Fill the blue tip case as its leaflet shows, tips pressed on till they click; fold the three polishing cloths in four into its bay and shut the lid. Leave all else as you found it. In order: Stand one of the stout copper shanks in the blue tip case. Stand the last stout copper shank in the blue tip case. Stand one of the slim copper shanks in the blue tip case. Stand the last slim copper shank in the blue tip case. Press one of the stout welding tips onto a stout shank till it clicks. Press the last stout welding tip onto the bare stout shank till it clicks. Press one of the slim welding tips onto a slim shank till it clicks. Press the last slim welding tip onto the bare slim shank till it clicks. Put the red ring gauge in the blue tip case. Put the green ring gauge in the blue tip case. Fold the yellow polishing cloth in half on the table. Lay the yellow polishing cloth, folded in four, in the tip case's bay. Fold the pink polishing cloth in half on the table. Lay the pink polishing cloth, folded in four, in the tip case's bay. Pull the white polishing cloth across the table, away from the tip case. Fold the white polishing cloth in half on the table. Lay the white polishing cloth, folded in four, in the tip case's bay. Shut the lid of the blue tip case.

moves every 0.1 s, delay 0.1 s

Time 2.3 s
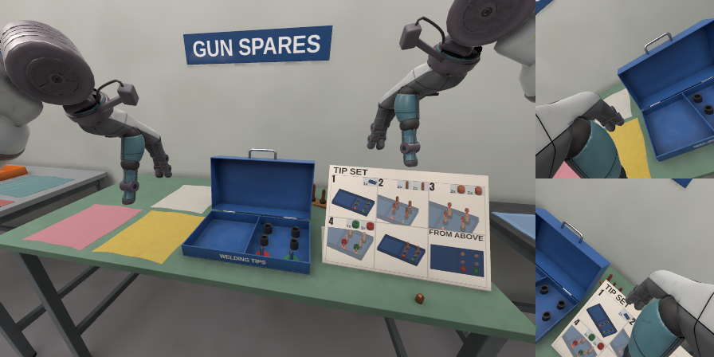C521 R567526362500600500501500600119t521486652i530630654m506630655e650528276 L432545357500600499499499400119t522514652i530370654m506370654e348546276 E501522

hold
E490502
E465507
E432513
E401520
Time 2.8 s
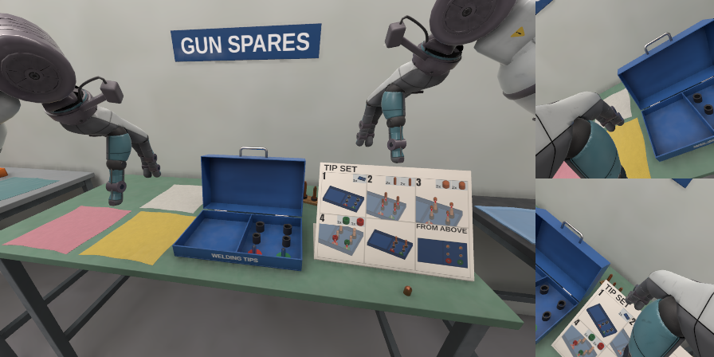C522 R558525366500600500494500600119t521486652i530630654m506630655e646527287 L423545352500600499506499400119t522514652i530370654m506370654e345546264 E497523

E383523
E382523
E400520
E434513
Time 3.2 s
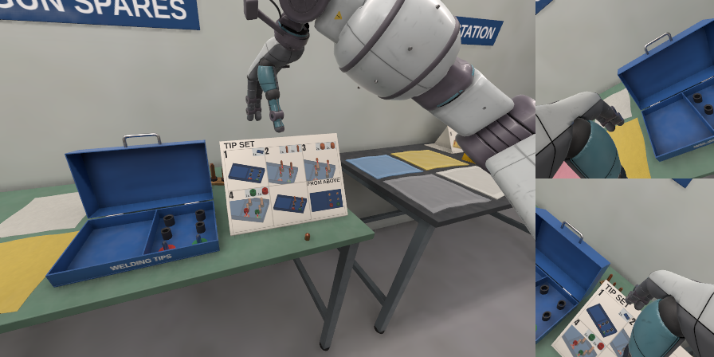C527 R488523377500600500449500586119t521486652i530630654m506630655e603525347 L375543303500600499551499414119t522514652i530370654m506370654e345544190 E470528

hold
hold
hold
hold
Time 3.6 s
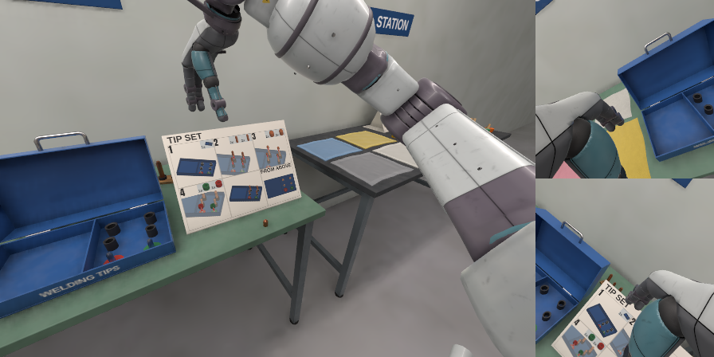C529 R463523373500600500435500576119t521486652i530630654m506630655e581524363 L364542281501600499565499424119t522514652i530370654m506370654e354543164 E460530

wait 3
E511500
E533500
E565500
E597500
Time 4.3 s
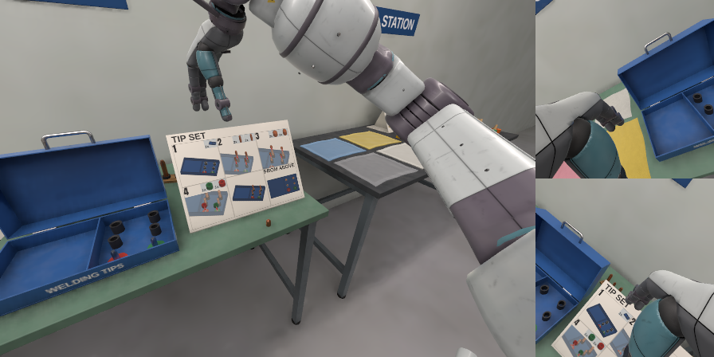C529 R469523375500600500438500579119t521486652i530630654m506630655e587524360 L366542287501600499562499421119t522514652i530370654m506370654e351543170 E462530

E625500
E646500
E657500
E658500
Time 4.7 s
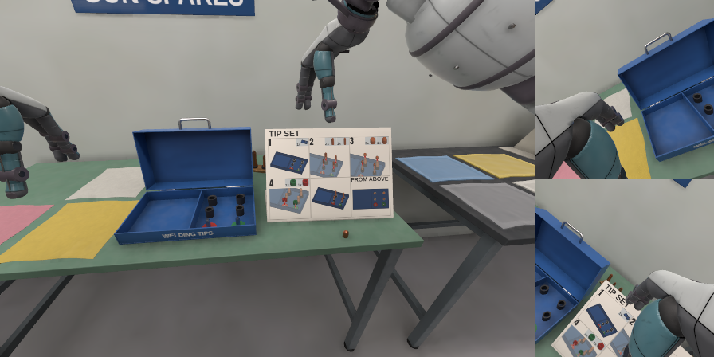C529 R551523369500600500489500599119t521486652i530630654m506630655e643524295 L417542349500600499511499401119t522514652i530370654m506370654e343543258 E494530

E648500
E630500
E602500
E569500
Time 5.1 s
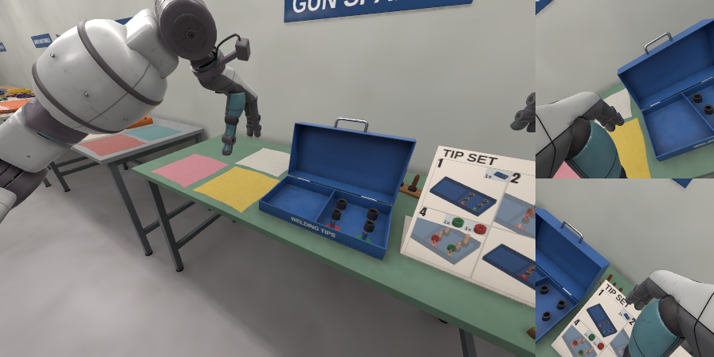C529 R618523321500600500544500590119t521486652i530630654m506630655e656524209 L493542375500600499456499410119t522514652i530370654m506370654e383543337 E526530

hold
hold
hold
hold
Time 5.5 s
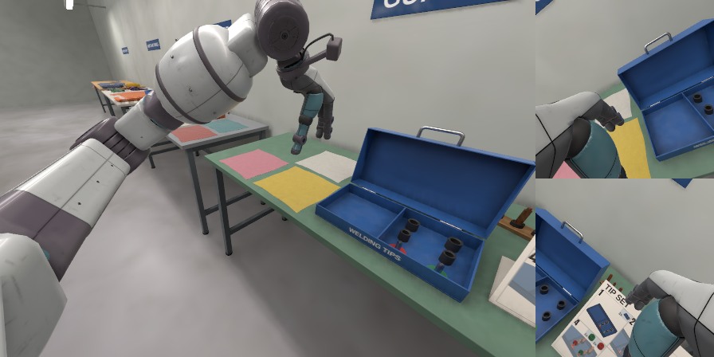C529 R636523291500600500564500577119t521486652i530630654m506630655e647524173 L528542372499600499436499423119t522514652i530370654m506370654e412543362 E540530

hold
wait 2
R500498500 L500498500
R500494500e500500503 L500494500e505502501
R499488499e500497505 L499488499e507501500
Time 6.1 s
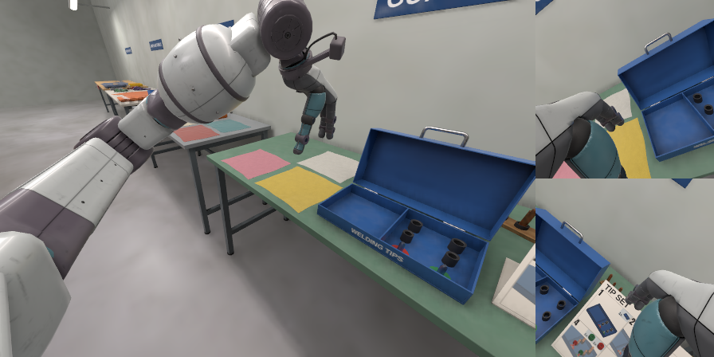C529 R637522290500600500564500577119t521486652i530630654m506630655e647524172 L528542372499600499436499423119t522514652i530370654m506370654e412543362 E540530

R499483499e499492505 L500483499e508497500
R499478499e499487505 L500478499e508491500
R500475500e499485507 L500475500e510490500
R500472501e498482506 L500473500e510487500
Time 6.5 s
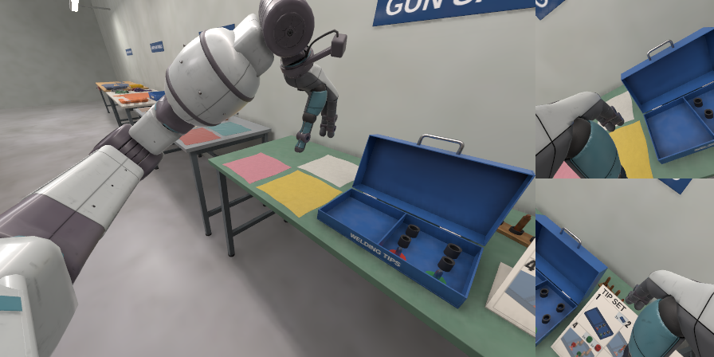C529 R638521292500600500564500577119t521486652i530630654m506630655e648528177 L530540374500600499436499423119t522514652i530370654m506370654e418549364 E540530

R500476500e498482503 L500477500e507486499
R500479500500500499500e498482501 L500479500501500500500e504485498
R500478500e498481501 L500477500e504484498
R500477500e498480501 L500477500e504482498
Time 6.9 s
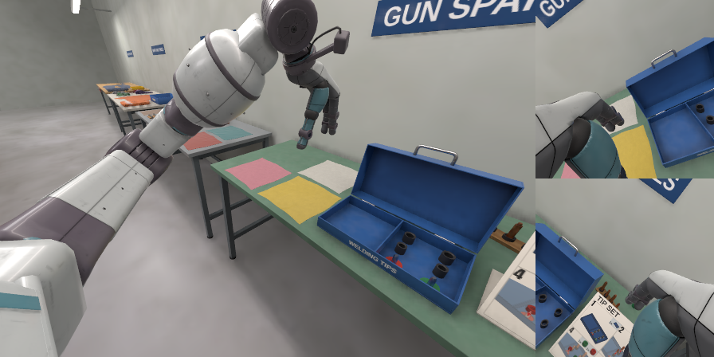C529 R639520293501600501564499577119t521486652i530630654m506630655e649530180 L531540375500600500436500423119t522514652i530370654m506370654e422552365 E540530

R500477500e498479500 L500478500e504482498
R500476500e498478500 L500476500e504481499
R500479500e498482500 L500479500e504484499
R500481500e498484500 L500481500e503485498
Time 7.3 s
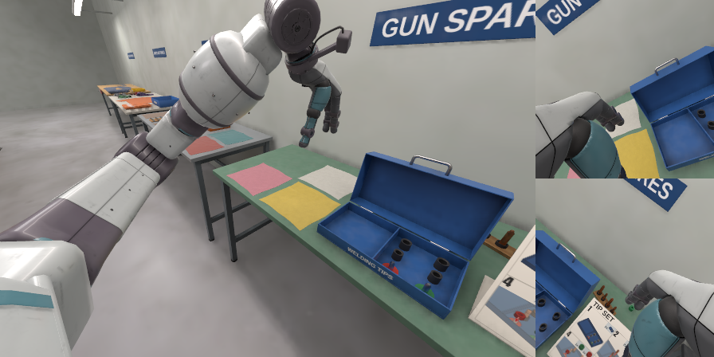C529 R640519295501600500564499577119t521486652i530630654m506630655e649531182 L532539377500600500436500423119t522514652i530370654m506370654e424554366 E540530

R500479500e498481500 L500479500e503483498
R500479500e498480499 L500479500e502482498
R499480499e498481499 L500480500e503484498
R500481500e498482499 L500481500e502485497
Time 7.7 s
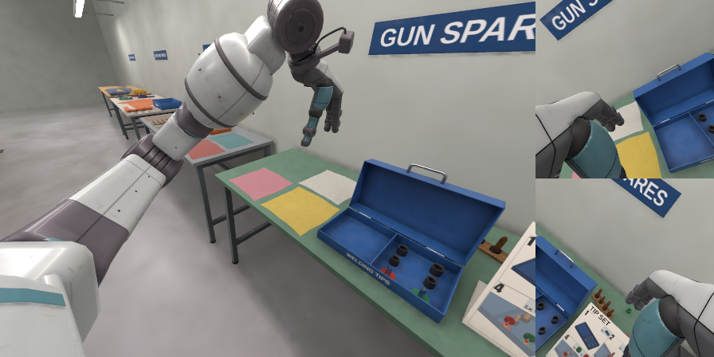C529 R642520296501600500564499577119t521486652i530630654m506630655e650532184 L534539379500600500436500423119t522514652i530370654m506370654e427556367 E540530

R500478500e497479499 L500478500e503482497
R500479500e497479498 L500479500e503482497
R500482500e497481498 L500482500e503484496
R500485501e497482497 L500485500e501485495
